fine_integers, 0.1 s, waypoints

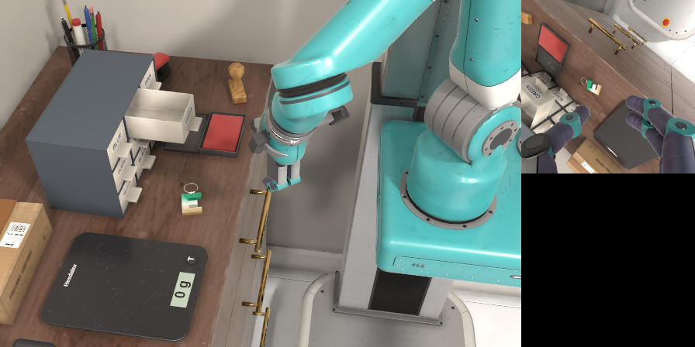R 143 -273 198, -35 -25 -90, 72 54 -43, 34, tips 0 -25 123, 10 24 123, -10 24 123. Camera 734 -193 792, -69 -10 -72, -15 99 0
14288,-27344,19755,-12871,-25734,5795,3421,0,-2482,12252,967,2380,12318,-967,2379,12318

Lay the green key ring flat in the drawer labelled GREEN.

13044,-29203,18222,-16668,-24698,5260,3478,0,-2505,12260,967,2456,12341,-967,2456,12341
